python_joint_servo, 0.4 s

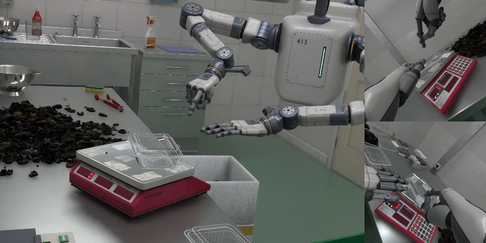R joints -52 107 27 139 22 -63 100, 407 -260 1032, 20 -5 -98, 96 -21 21, 0, tips 33 78 95, 29 110 122, 5 41 64, -10 37 59, -22 37 54. L joints 56 21 -92 93 -1 -26 70, 447 -140 948, 26 -41 -87, -57 66 -48, 28, tips 55 -104 75, 26 -140 101, 5 -153 102, -18 -145 97, -40 -122 85. Torso joints 676. Camera 1879 355 1434, -88 -40 -26, -44 89 10
right.servo_j([-0.911, 1.864, 0.470, 2.417, 0.377, -1.103, 1.747])
right.gripper.move(0.000)
right.move_thumb(0.033, 0.078, 0.095)
right.move_index(0.029, 0.110, 0.122)
right.move_middle(0.005, 0.041, 0.064)
right.move_ring(-0.010, 0.037, 0.059)
right.move_little(-0.022, 0.037, 0.054)
left.servo_j([0.974, 0.359, -1.611, 1.625, -0.023, -0.450, 1.215])
left.gripper.move(0.028)
left.move_thumb(0.055, -0.104, 0.075)
left.move_index(0.026, -0.140, 0.101)
left.move_middle(0.005, -0.153, 0.102)
left.move_ring(-0.018, -0.145, 0.097)
left.move_little(-0.040, -0.122, 0.085)
torso.move(0.676)

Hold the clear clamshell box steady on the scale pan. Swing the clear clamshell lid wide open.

right.servo_j([-1.143, 2.136, 0.403, 2.288, 0.111, -1.148, 2.195])
right.move_little(-0.022, 0.037, 0.055)
left.servo_j([0.745, 0.155, -1.387, 1.030, -0.298, 0.184, 1.083])
left.move_index(0.027, -0.143, 0.098)
left.move_middle(0.005, -0.154, 0.102)
left.move_ring(-0.017, -0.145, 0.098)
torso.move(0.674)
